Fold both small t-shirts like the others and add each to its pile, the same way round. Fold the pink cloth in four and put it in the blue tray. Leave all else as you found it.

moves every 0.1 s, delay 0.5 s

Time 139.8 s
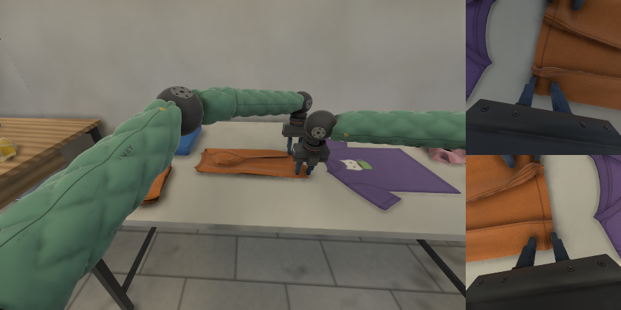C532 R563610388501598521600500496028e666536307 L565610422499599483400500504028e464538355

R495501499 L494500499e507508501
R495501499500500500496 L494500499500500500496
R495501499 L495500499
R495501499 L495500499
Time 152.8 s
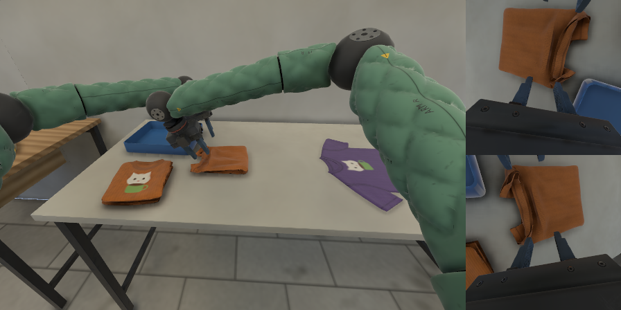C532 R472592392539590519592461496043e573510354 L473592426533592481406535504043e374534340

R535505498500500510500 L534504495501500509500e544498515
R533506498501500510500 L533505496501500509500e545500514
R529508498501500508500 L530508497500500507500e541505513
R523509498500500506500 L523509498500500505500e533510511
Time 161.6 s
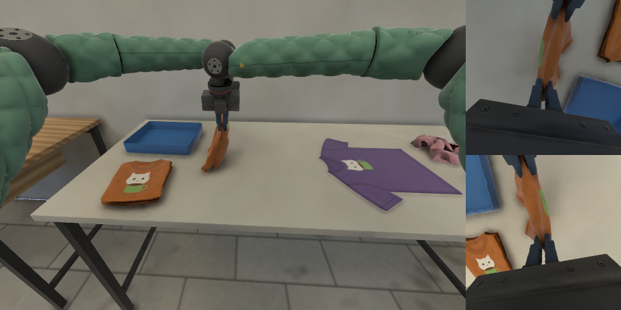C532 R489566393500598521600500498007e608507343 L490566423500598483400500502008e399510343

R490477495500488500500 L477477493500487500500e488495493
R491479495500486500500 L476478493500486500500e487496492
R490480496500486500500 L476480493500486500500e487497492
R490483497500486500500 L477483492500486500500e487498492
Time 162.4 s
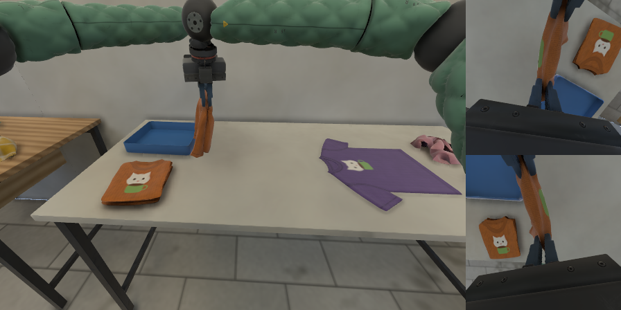C532 R478545391496598521598500522007e601499343 L471545420504598483402501478008e385500334

R488496503500486500500 L476494495499486500500
R487496504500486501500 L475495496500485500500
R487496504500486501500 L476496496500486500500
R487496505500486500500 L477496496500486500500e489502493
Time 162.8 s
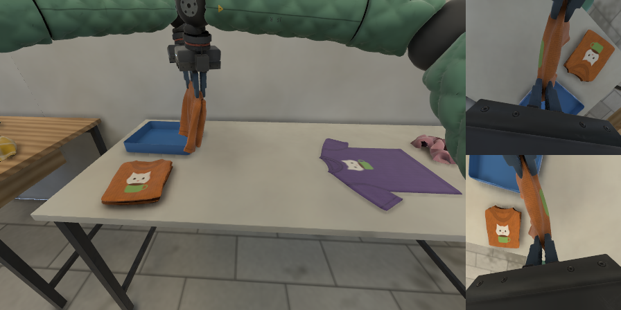C532 R472538391491598519590500544007e597500344 L459538417508599485410500456008e375497326

R487497506500486500500 L477496496500486501500e489501492
R487497507500486500500 L476496496500486501500e489503493
R487496507501486500500 L476497496500486500500e489504493
R486497507501486500500 L478497496500486500500e490504493
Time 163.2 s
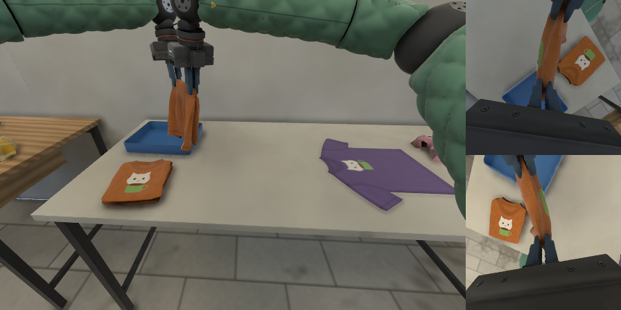C532 R466537392487598516578500562007e592502347 L448537416511598486422500437008e366497320

R485497507500486501500 L477496495500486500500e489504493
R485498507500486501500 L478497495500486500500e489504493
R485498507500486500500 L478498495500486500500e490504493
R485497507500486500500 L478497494500486501500
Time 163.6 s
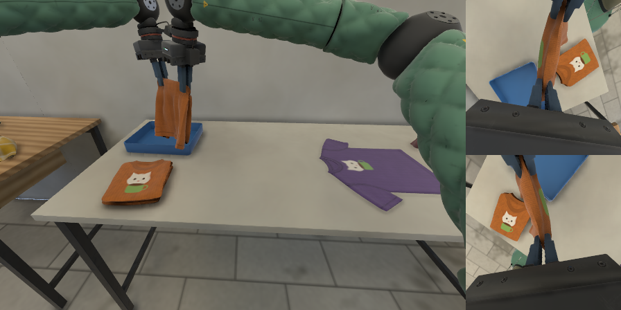C532 R461536395485598513565500576007e588504349 L438536415513598489435500424008e361496315

R484498507500486500500 L478497493500486501500
R484499506501486500500 L480498493500486500500
R483499506501486500500 L479499493500486500500e490504492
R482499507500486500500 L479499493500486500500e491503491
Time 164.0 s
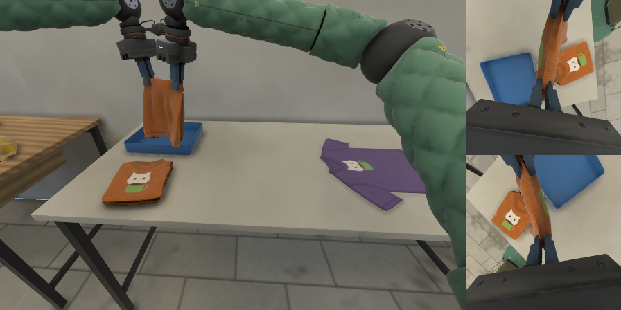C532 R454535399482598510548500588007e581507352 L428536413516598492452500412008e354496309

R481499506500486500500 L479499492500485500500e490504491
R482501506500486500500 L480500492500486500500e491505493
R482501506500486501500 L480500492500487501500
R483502505500488501500 L483501493500488501500
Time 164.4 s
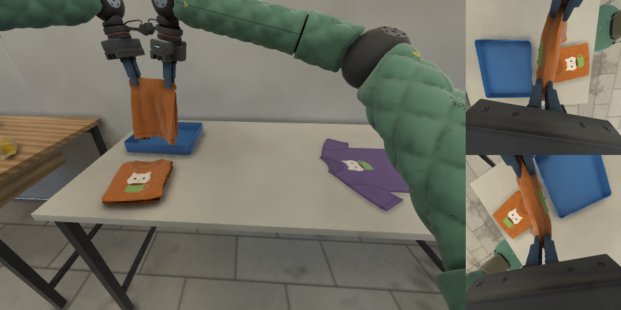C532 R446535403480598506526500597007e570510354 L417536410517598496474500403008e347497301

R487502504501490500500 L486502494500490500500
R490502502501492500500 L491501495500492500500
R494500502500495500500 L494500496500494500500
R497499500 L498499497
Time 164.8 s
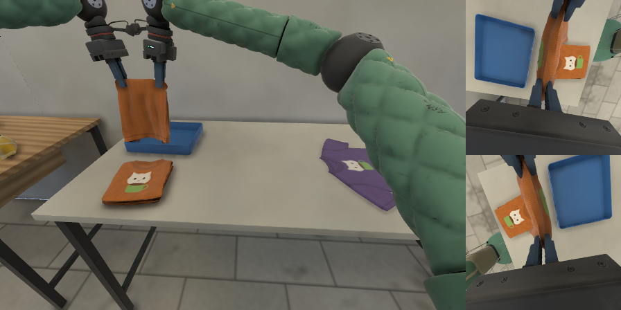C532 R437536406480598501504500600007e560513356 L407536408518598499495500400008e341498294

L500499498
hold
hold
L501498499
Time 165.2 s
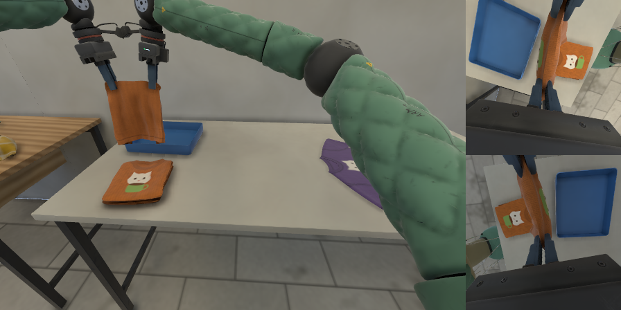C532 R431537408479598498490500600007e553515356 L401538406518598502509500400008e338499290

hold
R503498498 L502498499
hold
R503498499
hold
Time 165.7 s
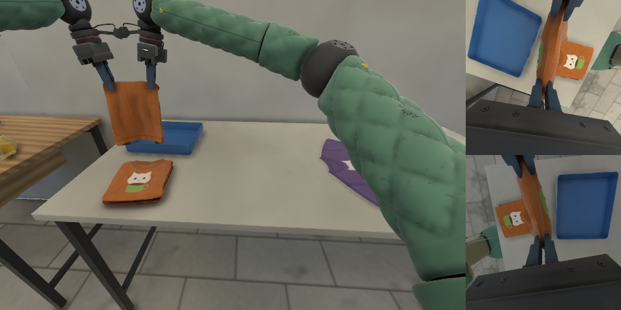C532 R430537409480598498490500599007e553515356 L401538405518598502510500401008e337499290

hold
hold
hold
hold
hold
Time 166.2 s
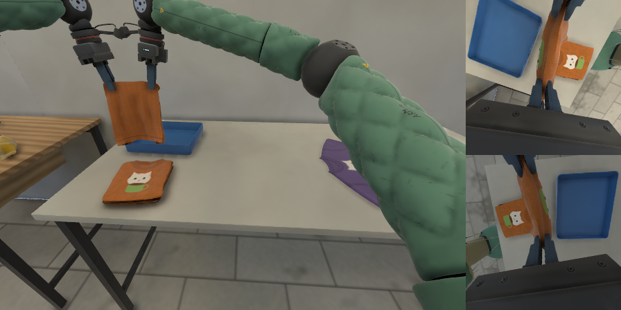C532 R431537409480598498490500599007e553515356 L401538405518598502510500401008e337499290

hold
hold
hold
hold
hold
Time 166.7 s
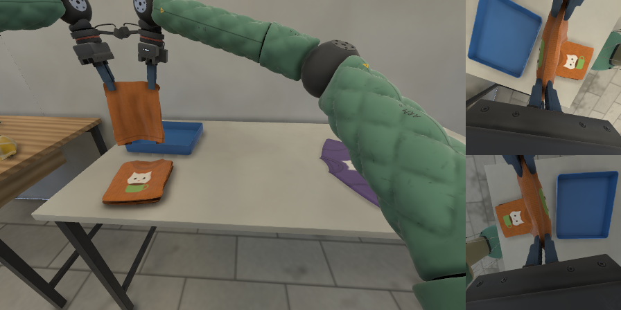C532 R431537409480598498490500599007e553515356 L401538405518598502510500401008e337499290

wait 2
R501502499 L502501499
R501506499 L502505499e503502507
R502510500 L501510500e502504507
R502514500 L501514500e501507508
R501518499 L501518499e500510508
R500521498 L501521499e499511508
R501523497501499500500 L501523497e497512505
R502522494 L501522494501499500500e496512503
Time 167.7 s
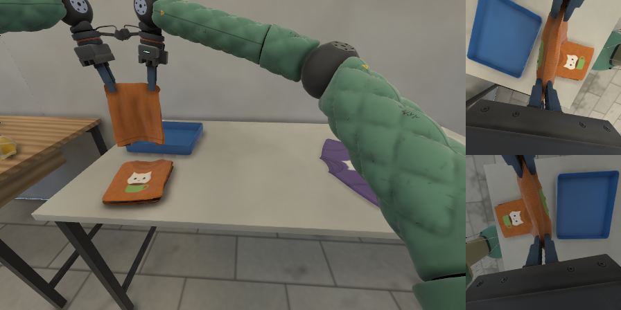C532 R431539409480598498490500599007e554516357 L401540405518598502510500401008e337499290

R503519488503500501500 L502518488503499500500e492512497
R503515484504500501500 L503514483504500501500
R504510480504499501500 L503510479504500501500
R504507478504499500500 L504507478504499500500
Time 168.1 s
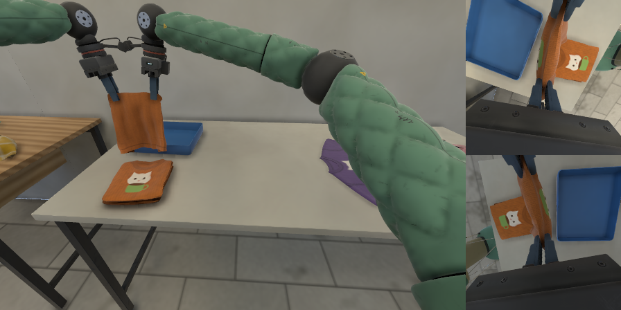C532 R431548409480598498490500599007e555520358 L401548406518598502510500401008e336502290

R504507477504500500500 L503506477504499500500
R503507477504500500500 L503506478504500500500e490508487
R503507478504500501500 L503507478504500501500e491507487
R504508478504500501500 L503507478505500501500e490510487
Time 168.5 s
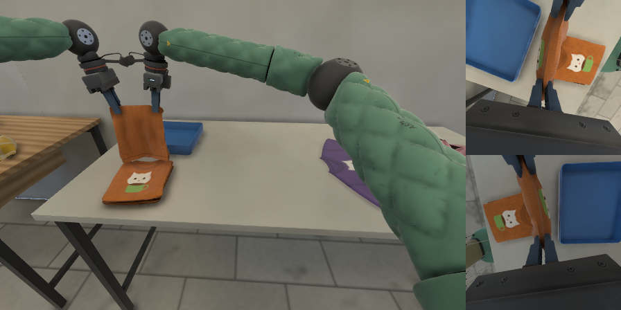C532 R431557405479598502489496599007e560524359 L402557401517598505511504401008e332506286

R504509478505499501500 L503510478505500501500e489512487
R503510479505499500500 L503510479504500500500e490512488
R503511480504500500500 L503510479504500500500e492511489
R503512479504500500500 L503512479504499500500
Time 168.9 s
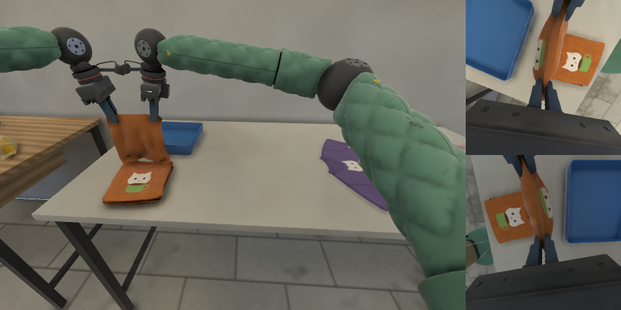C532 R433561395479597508489490599007e566524359 L403561392517598512511510401008e326510279

R503511480504500501500 L503512480504499501500
R503511480504500501500 L503512480504500501500e490521491
R504512481504500500500 L504512480505500500500e489526490
R503513481505500500500 L503513481505500500500e490523489
